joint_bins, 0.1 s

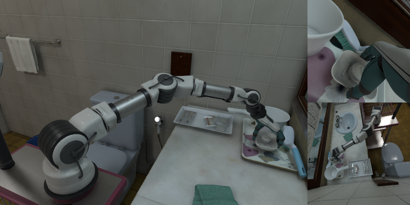R joints 22 78 -68 53 50 46 28, 820 -745 854, 0 0 -100, -1 -100 0, 81, tips 16 -1 124, 21 96 125, 4 94 125, -12 95 122. Camera -88 -554 1439, 82 34 -45, 38 -92 0

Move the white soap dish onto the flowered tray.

128 129 128 128 128 127 128 175 128 128 128 128 128 128 128 128 128 128 128 128
